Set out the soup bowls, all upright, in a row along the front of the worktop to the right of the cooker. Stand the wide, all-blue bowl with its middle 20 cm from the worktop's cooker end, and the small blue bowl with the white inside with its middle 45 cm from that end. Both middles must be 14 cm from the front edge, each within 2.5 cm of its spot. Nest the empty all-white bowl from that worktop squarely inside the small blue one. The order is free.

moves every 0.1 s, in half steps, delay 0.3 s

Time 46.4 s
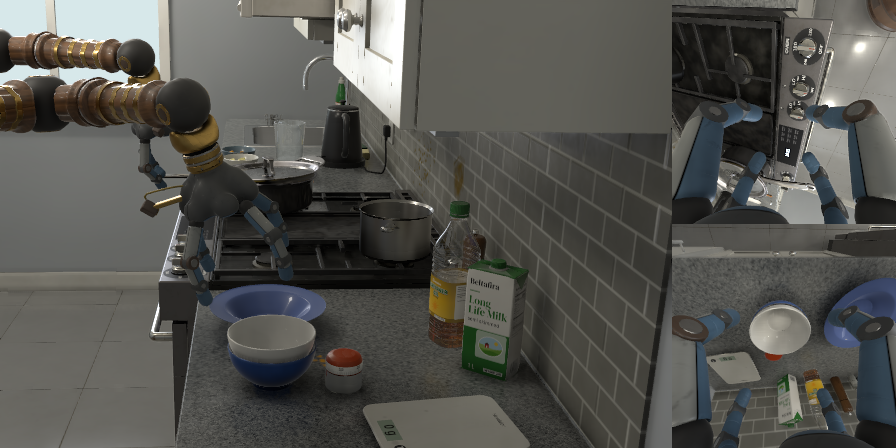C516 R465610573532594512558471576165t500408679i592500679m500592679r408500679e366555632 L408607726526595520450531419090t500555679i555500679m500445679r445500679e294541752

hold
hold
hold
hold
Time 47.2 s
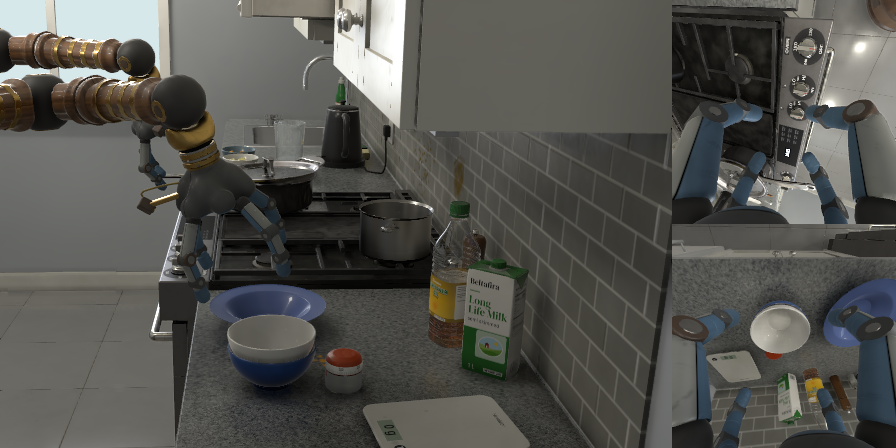C516 R465609572532594511558471576165t500408679i592500679m500592679r408500679e364554632 L408607726526595520450531419090t500555679i555500679m500445679r445500679e294541752

hold
hold
hold
hold
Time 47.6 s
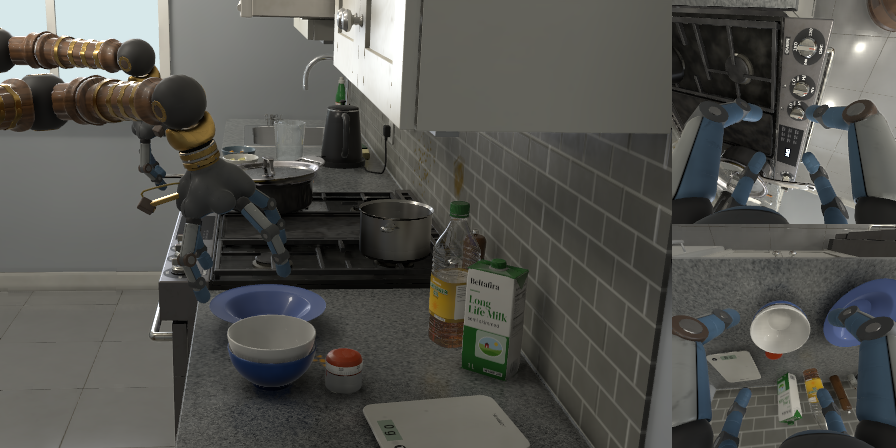C516 R465609572532594511558471576165t500408679i592500679m500592679r408500679e364554632 L408607726526595520450531419090t500555679i555500679m500445679r445500679e294541752

hold
hold
hold
hold
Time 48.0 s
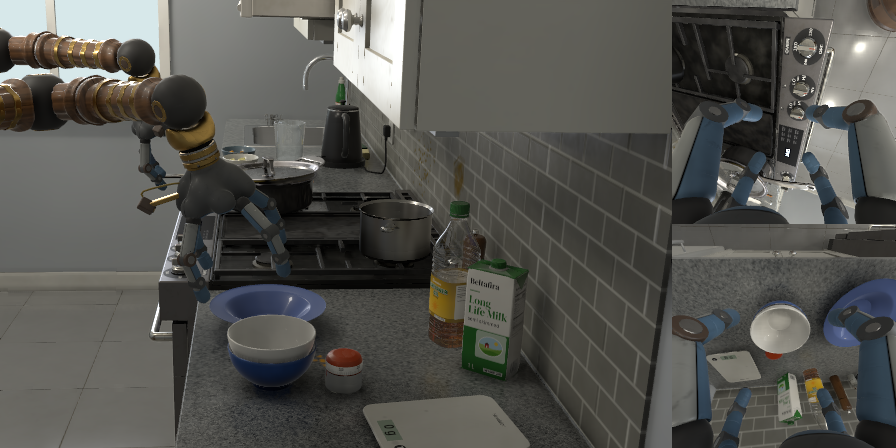C516 R465609572532594511558471576165t500408679i592500679m500592679r408500679e364554632 L408607726526595520450531419090t500555679i555500679m500445679r445500679e294541752

done
